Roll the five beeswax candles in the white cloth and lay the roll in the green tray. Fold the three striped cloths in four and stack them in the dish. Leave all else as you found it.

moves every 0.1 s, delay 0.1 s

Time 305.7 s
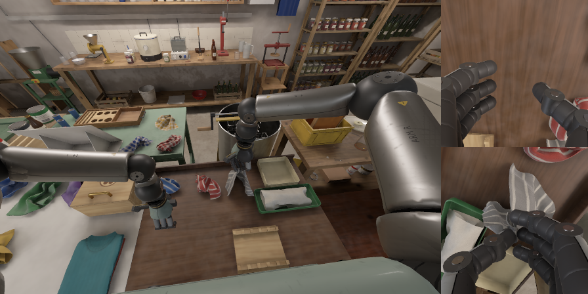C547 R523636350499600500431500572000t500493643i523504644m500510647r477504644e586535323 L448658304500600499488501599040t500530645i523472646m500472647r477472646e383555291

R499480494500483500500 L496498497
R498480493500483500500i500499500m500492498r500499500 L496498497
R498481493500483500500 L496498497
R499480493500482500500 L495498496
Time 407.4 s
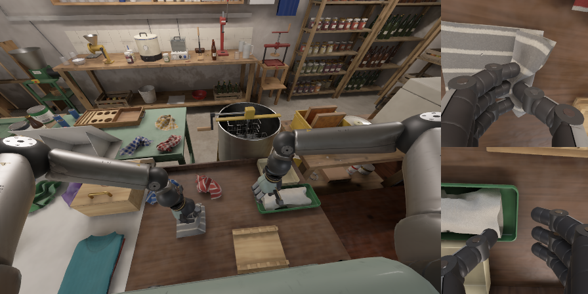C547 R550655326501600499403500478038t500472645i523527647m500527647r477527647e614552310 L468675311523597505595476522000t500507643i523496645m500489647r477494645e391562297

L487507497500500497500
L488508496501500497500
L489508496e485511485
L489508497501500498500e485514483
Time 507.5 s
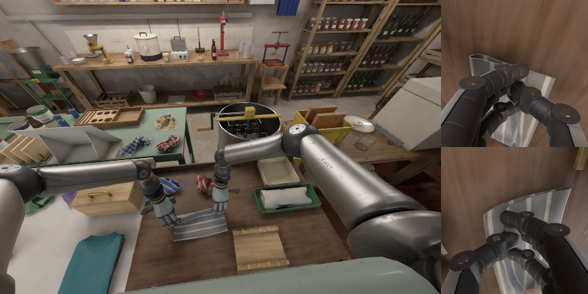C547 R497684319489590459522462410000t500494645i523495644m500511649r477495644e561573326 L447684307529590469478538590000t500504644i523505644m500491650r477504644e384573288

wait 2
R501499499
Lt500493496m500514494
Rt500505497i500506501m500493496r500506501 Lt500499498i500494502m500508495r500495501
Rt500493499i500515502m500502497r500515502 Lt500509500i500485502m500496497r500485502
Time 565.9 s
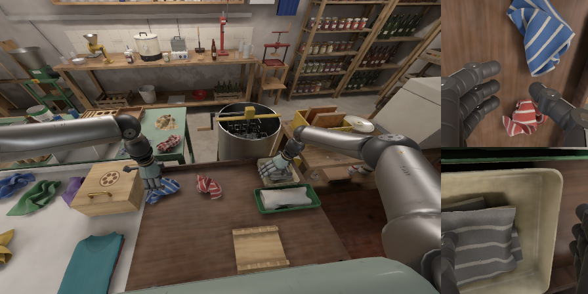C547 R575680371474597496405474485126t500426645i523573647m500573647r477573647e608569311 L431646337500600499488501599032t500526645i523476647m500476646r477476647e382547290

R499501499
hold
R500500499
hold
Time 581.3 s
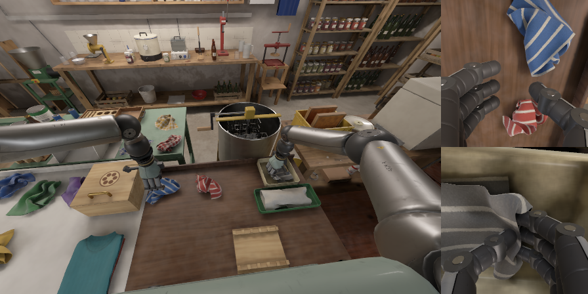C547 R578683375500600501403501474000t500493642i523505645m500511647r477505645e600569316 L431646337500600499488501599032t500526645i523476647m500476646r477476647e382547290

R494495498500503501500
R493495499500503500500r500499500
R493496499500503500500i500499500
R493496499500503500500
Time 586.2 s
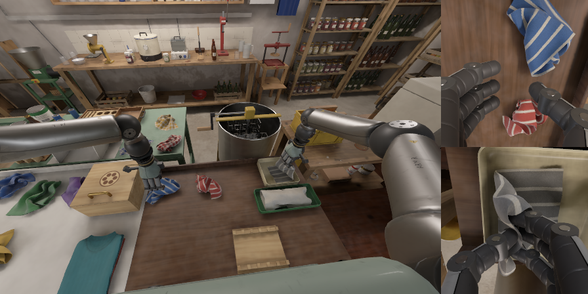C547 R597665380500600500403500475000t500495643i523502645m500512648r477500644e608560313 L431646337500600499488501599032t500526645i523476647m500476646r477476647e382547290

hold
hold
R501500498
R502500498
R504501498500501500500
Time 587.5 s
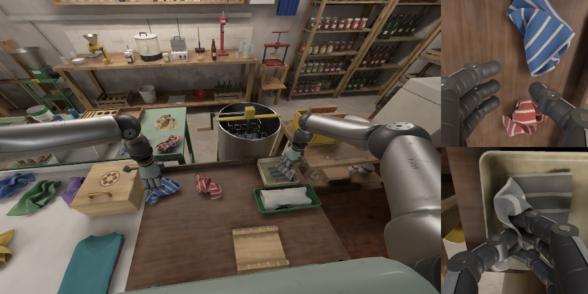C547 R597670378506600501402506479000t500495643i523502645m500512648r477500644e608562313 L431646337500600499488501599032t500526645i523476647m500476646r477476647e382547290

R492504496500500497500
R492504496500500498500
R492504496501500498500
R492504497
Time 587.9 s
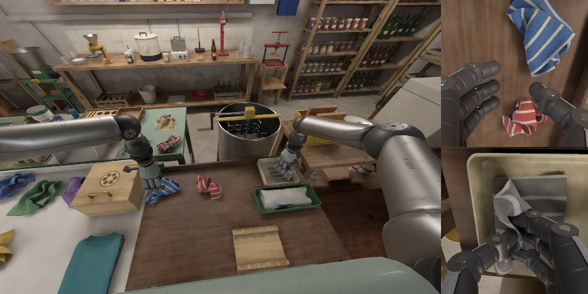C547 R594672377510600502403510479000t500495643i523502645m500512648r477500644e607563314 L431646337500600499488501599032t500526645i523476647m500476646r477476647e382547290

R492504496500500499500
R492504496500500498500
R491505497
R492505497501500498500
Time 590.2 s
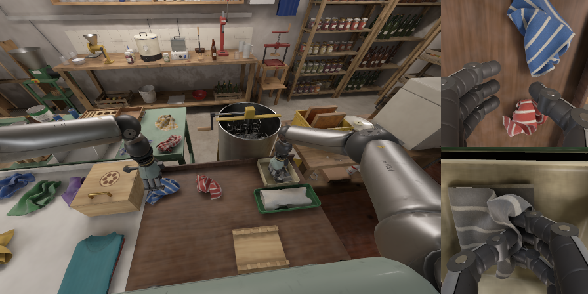C547 R583682374513599502403514479000t500495643i523502645m500512648r477500644e600569316 L431646337500600499488501599032t500526645i523476647m500476646r477476647e382547290

R495496499500501503500
R493495499500501504500
R492494499499501504500
R492493499499501504500
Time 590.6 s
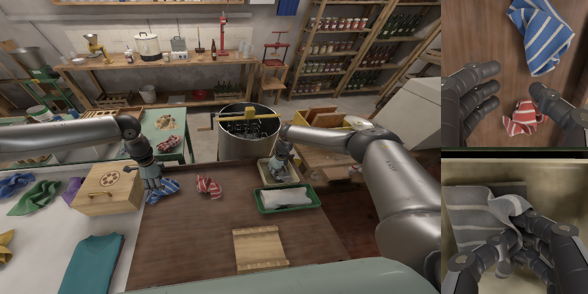C547 R580680374508600502402509481000t500495643i523502645m500512648r477500644e601568316 L431646337500600499488501599032t500526645i523476647m500476646r477476647e382547290

R493494499500502504500
R493494499500502504500
R492494499499501504500
R492495500500501503500
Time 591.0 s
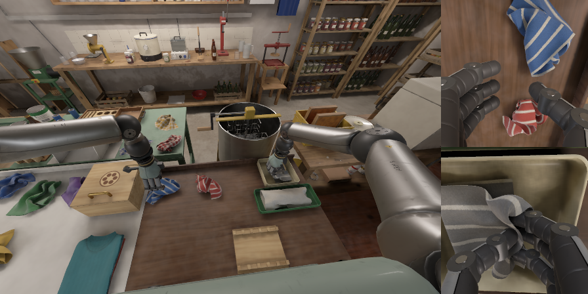C547 R577678374502600501402503483000t500495643i523502645m500512648r477500644e602568316 L431646337500600499488501599032t500526645i523476647m500476646r477476647e382547290

R492495499500501501500
R491495499500501501500
R490495500500501501500
R491496499500501500500
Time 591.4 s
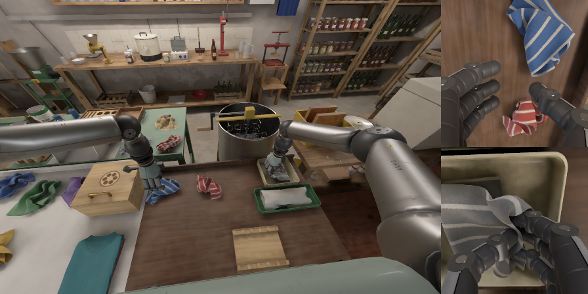C547 R573676374500600501401500484000t500495643i523502645m500512648r477500644e602567316 L431646337500600499488501599032t500526645i523476647m500476646r477476647e382547290

R491496499500501500500
R492496499500501500500
R494496499500501500500
R495496499
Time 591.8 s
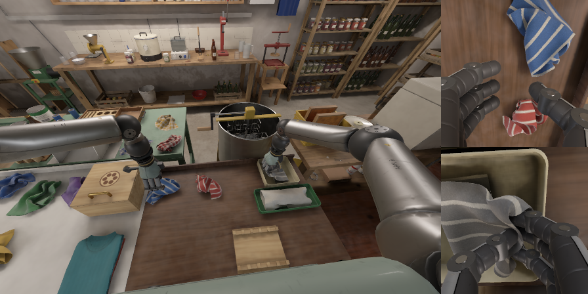C547 R570675374500600500401500486000t500495643i523502645m500512648r477500644e601567317 L431646337500600499488501599032t500526645i523476647m500476646r477476647e382547290

R497497499
hold
R499499499
hold
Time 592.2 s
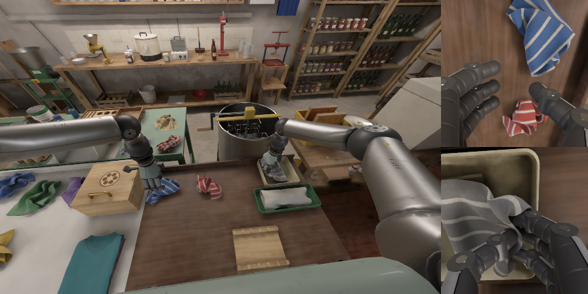C547 R568674374500600500401500486000t500495643i523502645m500512648r477500644e600567317 L431646337500600499488501599032t500526645i523476647m500476646r477476647e382547290

hold
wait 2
R502498499
R504497499e498496502
R505495500500501500500
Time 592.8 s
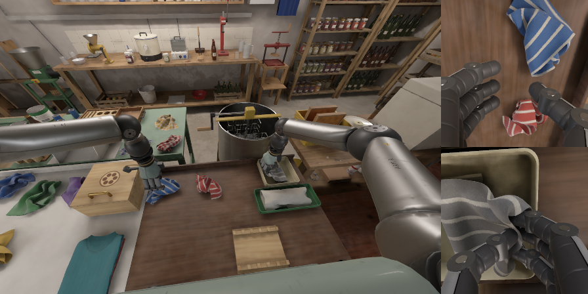C547 R569674374500600500401500486000t500495643i523502645m500512648r477500644e600566317 L431646337500600499488501599032t500526645i523476647m500476646r477476647e382547290

R506493500
R508493499
R508492500
R509492500
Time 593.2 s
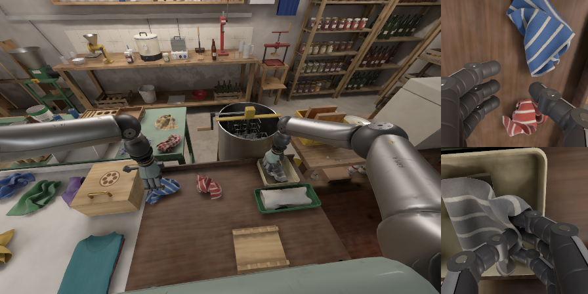C547 R572671375500600500401500487000t500495643i523502645m500512648r477500644e602564316 L431646337500600499488501599032t500526645i523476647m500476646r477476647e382546290

R509492500
R509492500
R509493500
R510494500
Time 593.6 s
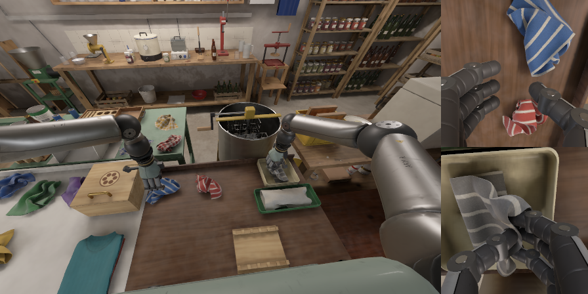C547 R576668376500600500401500487000t500495643i523502645m500512648r477500644e604562315 L431646337500600499488501599032t500526645i523476647m500476646r477476647e382546290

R510494500
R511494501
R511495501
R511497500
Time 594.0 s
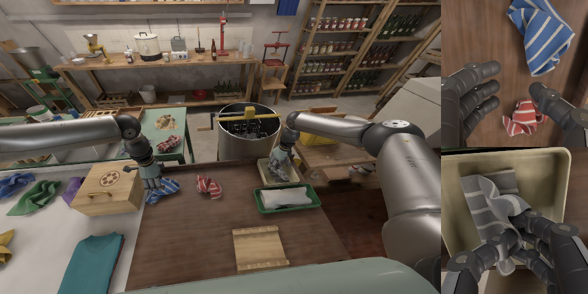C547 R580666376500600500401500487000t500495643i523502645m500512648r477500644e606561314 L431646337500600499488501599032t500526645i523476647m500476646r477476647e382547290

R511497500
R511497501
R511498500500499500500
R512498500
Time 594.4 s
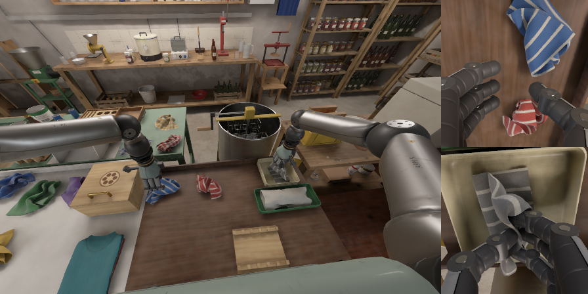C547 R585665377500600500401500486000t500495643i523502645m500512648r477500644e607561314 L431646337500600499488501599032t500526645i523476647m500476646r477476647e382547290

R511498501
R511498501
R511499500
R511499500
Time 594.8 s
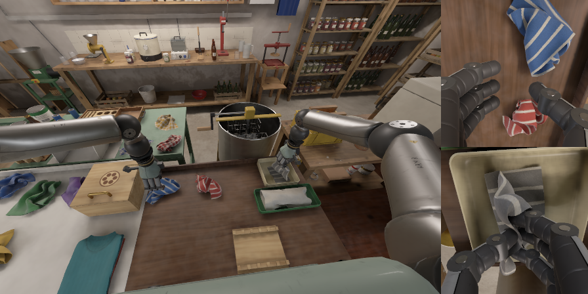C547 R591665378500600500401500486000t500495643i523502645m500512648r477500644e608561313 L431646337500600499488501599032t500526645i523476647m500476646r477476647e382547290

R511499500500499499500
R511500500
R511501500
R511502500
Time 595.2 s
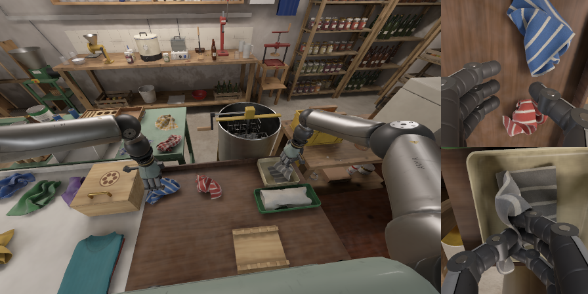C547 R596666379501600500401501485000t500495643i523502645m500512648r477500644e608561313 L431646337500600499488501599032t500526645i523476647m500476646r477476647e382547290

R510502500
R510502500
R510502500
R510503500
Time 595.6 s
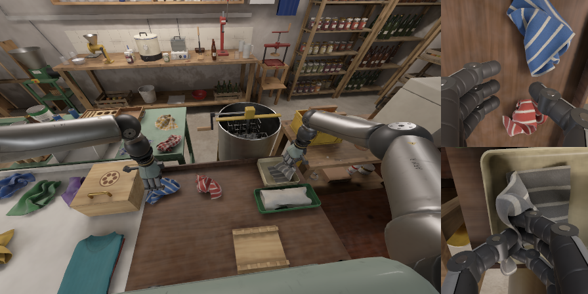C547 R601667379501600500401501485000t500495643i523502645m500512648r477500644e608562313 L431646337500600499488501599032t500526645i523476647m500476646r477476647e382547290

R510503500
R509502500
R507502500
R506501499
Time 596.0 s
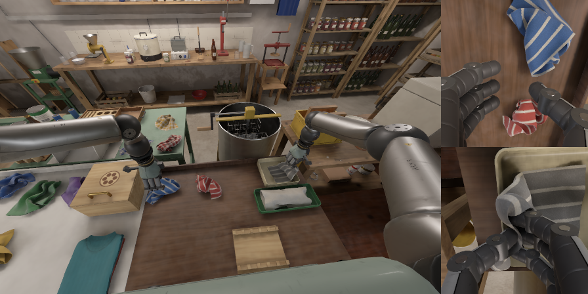C547 R605669380500600500401500485000t500495643i523502645m500512648r477500644e607563313 L431646337500600499488501599032t500526645i523476647m500476646r477476647e382547290

R504501499
hold
R500499498
hold
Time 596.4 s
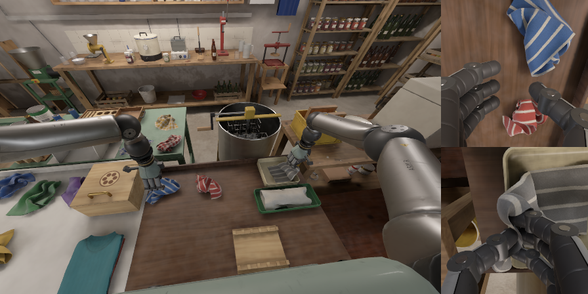C547 R606670380501600500401501485000t500495643i523502645m500512648r477500644e607564313 L431646337500600499488501599032t500526645i523476647m500476646r477476647e382547290

hold
R499496498
R498494498
R498491498
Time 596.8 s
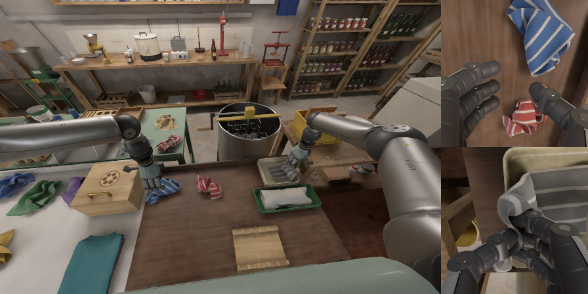C547 R606669380501600500401501485000t500495643i523502645m500512648r477500644e608563313 L431646337500600499488501599032t500526645i523476647m500476646r477476647e382547290

R498489498
R497487498
R496486498500500501500
R496485497
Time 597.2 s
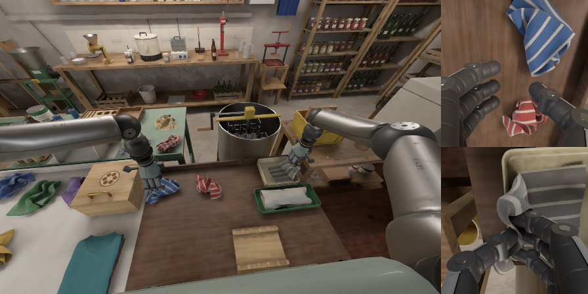C547 R605664380500600500401500485000t500495643i523502645m500512648r477500644e610560312 L431646337500600499488501599032t500526645i523476647m500476646r477476647e382547290

R497485497
R496485498500499500500e499491501
R496486498e498492502
R495485498e498491503
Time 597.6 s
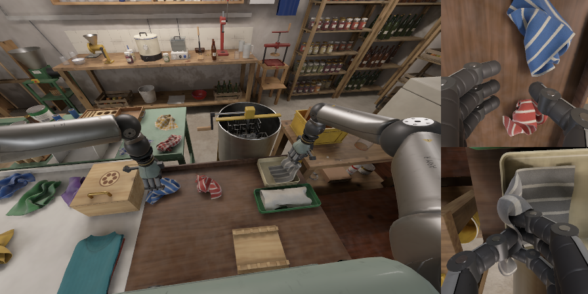C547 R604657380500600500401500484000t500495643i523502645m500512648r477500644e611556311 L431645337500600499488501599032t500526645i523476647m500476646r477476647e382546290

R495485498e498493501
R495486498
R495487498
R495487498
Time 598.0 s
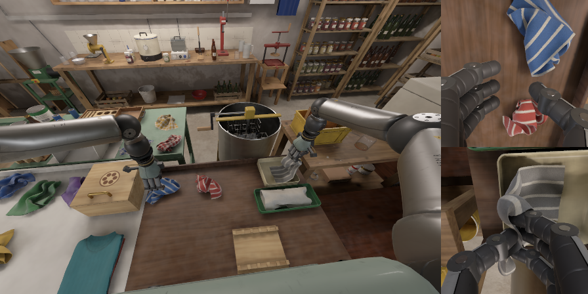C547 R602652379500600500401500484000t500495643i523502645m500512648r477500644e613553310 L431646337500600499488501599032t500526645i523476647m500476646r477476647e382546290

R495488498
R496491498
R497494499
R499496499
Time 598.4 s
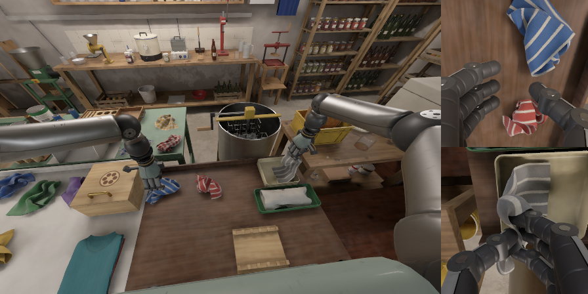C547 R601648379500600500401500484000t500495643i523502645m500512648r477500644e613551310 L431646337500600499488501599032t500526645i523476647m500476646r477476647e382546290

hold
hold
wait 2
R500500498
R502501499
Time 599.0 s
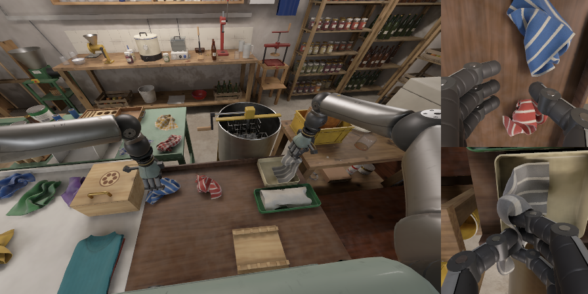C547 R601648379500600500401500484000t500495643i523502645m500512648r477500644e613551310 L431646337500600499488501599032t500526645i523476647m500476646r477476647e382546290

R504503499
R505504499
R506504500
R507505500
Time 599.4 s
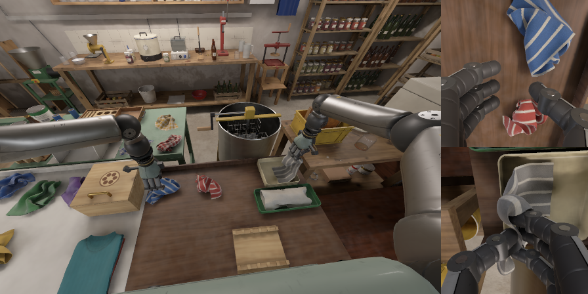C547 R603650380500600500401500484000t500495643i523502645m500512648r477500644e613552310 L431646337500600499488501599032t500526645i523476647m500476646r477476647e382546290

R507506499
R508506499
R507505500
R507505500
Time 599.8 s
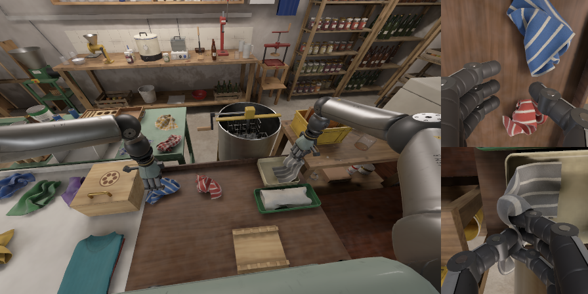C547 R607653380500600500401500484000t500495643i523502645m500512648r477500644e612554311 L431646337500600499488501599032t500526645i523476647m500476646r477476647e382546290

R507506499
R507507499500501500500
R506507500
R506506500
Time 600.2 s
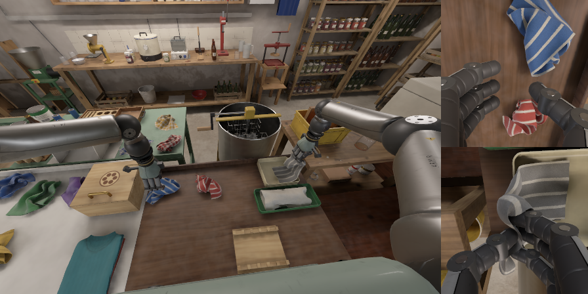C547 R610657381500600500401500485000t500495643i523502645m500512648r477500644e611556312 L431646337500600499488501599032t500526645i523476647m500476646r477476647e382546290

R506506499
R505507499
R504507500
R504507500
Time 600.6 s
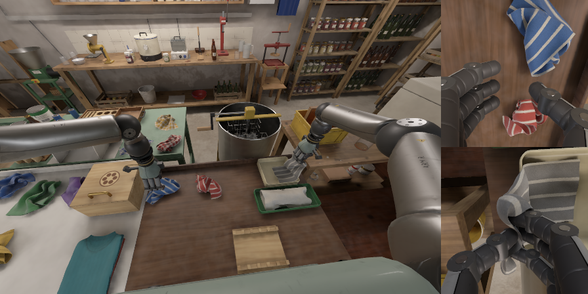C547 R612660381499600500401499485000t500495643i523502645m500512648r477500644e609559312 L431646337500600499488501599032t500526645i523476647m500476646r477476647e382546290

R505508499
R505508499
R504507499
R504507499
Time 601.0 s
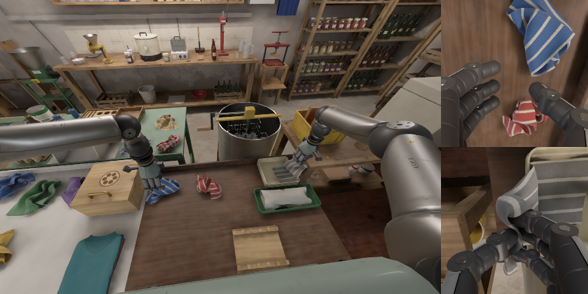C547 R615664382499600500401499485000t500495643i523502645m500512648r477500644e607562313 L431646337500600499488501599032t500526645i523476647m500476646r477476647e382546290

R504507499
R503505499501500499500
R502504499
R501502498500500500500
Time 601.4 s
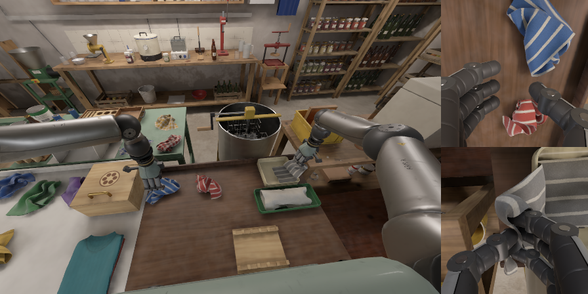C547 R616667382500600500401500485000t500495643i523502645m500512648r477500644e606564314 L431646337500600499488501599032t500526645i523476647m500476646r477476647e382546290

R500500498
hold
hold
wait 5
R498496497
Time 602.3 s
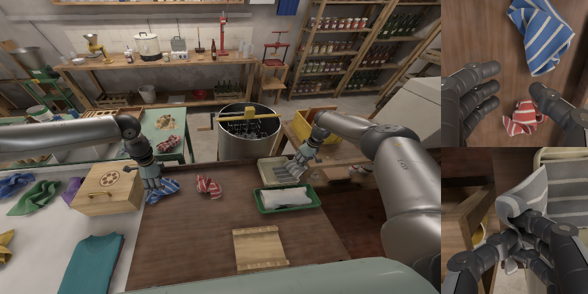C547 R617668382500600500401500485000t500495643i523502645m500512648r477500644e605564314 L431646337500600499488501599032t500526645i523476647m500476646r477476647e382546290

R496494497
R493492497
R492490497
R491487497
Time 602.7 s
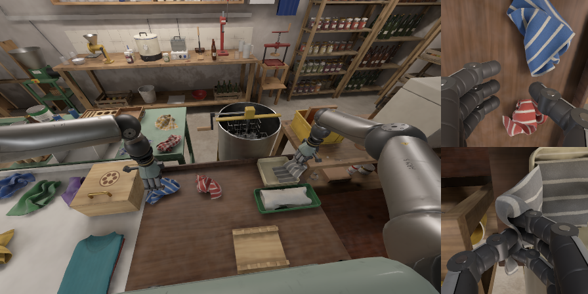C547 R614665382500600500401500485000t500495643i523502645m500512648r477500644e608562313 L431646337500600499488501599032t500526645i523476647m500476646r477476647e382546290

R489485497
R489486497
R489486498500501500500
R489486497
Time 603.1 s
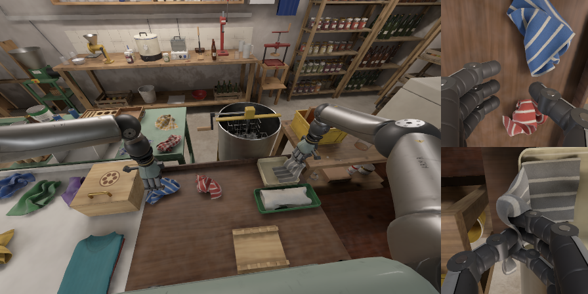C547 R610659381500600500401500485000t500495643i523502645m500512648r477500644e610558312 L431646337500600499488501599032t500526645i523476647m500476646r477476647e382546290

R489485497
R489485497
R489486497
R489486498
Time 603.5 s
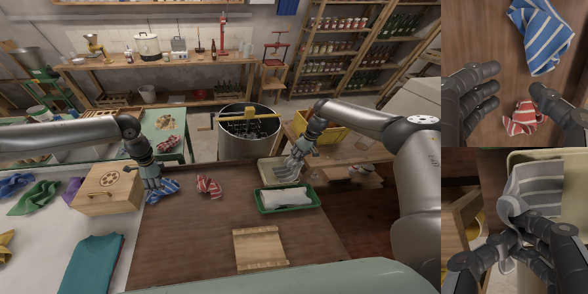C547 R605653381500600500401500486000t500495643i523502645m500512648r477500644e612555311 L431646337500600499488501599032t500526645i523476647m500476646r477476647e382546290

R489487498500501501500
R488487498e497491503
R487487497e496491503
R486487498
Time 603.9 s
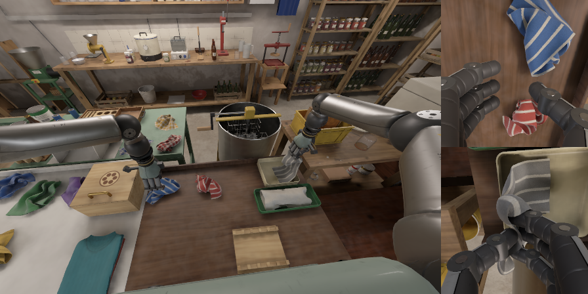C547 R600648380500600500401500486000t500495643i523502645m500512648r477500644e612552311 L431647337500600499488501599032t500526645i523476647m500476646r477476647e382547290

R487488498
R488489497e494489503
R487487498500501500500e494488504
R487486498
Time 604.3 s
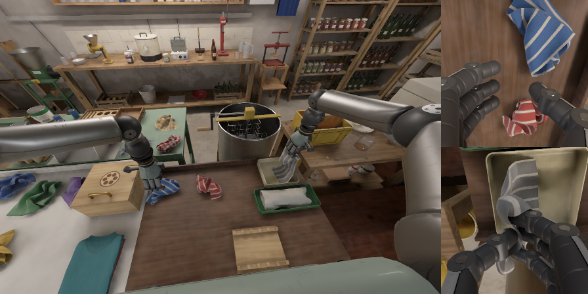C547 R595643380500600500401500487000t500495643i523502645m500512648r477500644e612547311 L431646337500600499488501599032t500526645i523476647m500476646r477476647e382547290

R487486498
R488489497
R487488498
R487487498e491488505
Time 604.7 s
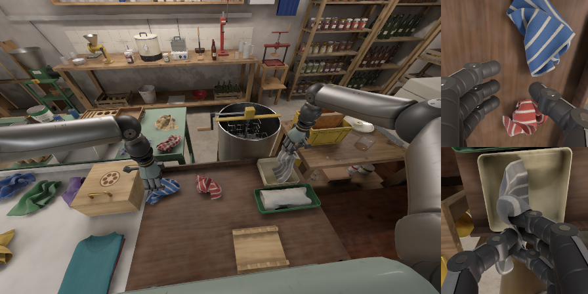C547 R590638379500600500401500487000t500495643i523502645m500512648r477500644e611545311 L431646337500600499488501599032t500526645i523476647m500476646r477476647e382547290

R487487498
R486487498
R486489498500501500500
R487490497e491492505
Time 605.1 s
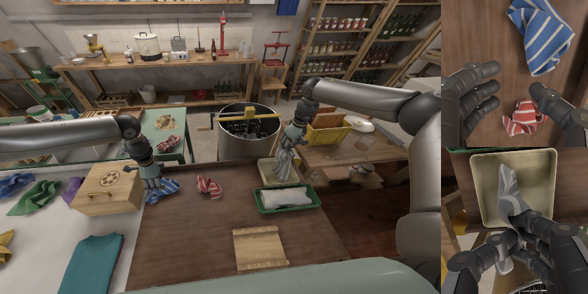C547 R584632379500600500401500488000t500495643i523502645m500512648r477500644e609540312 L431646337500600499488501599032t500526645i523476647m500476646r477476647e382547290

R487490497e490489505
R485489498e490491505
R485491498
R485491498
